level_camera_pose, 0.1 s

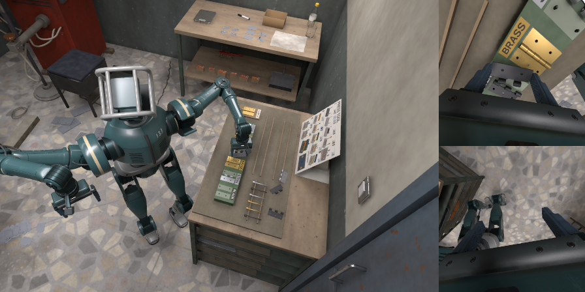R -462 967 441, 0 100 0, -83 0 -56, 110. L 176 1241 902, 0 100 0, -100 0 -9, 74. Base. Camera 1317, 4 79 61, 100 -5 0
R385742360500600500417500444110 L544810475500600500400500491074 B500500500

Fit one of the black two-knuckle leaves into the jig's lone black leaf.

L542811481500600500402500517060
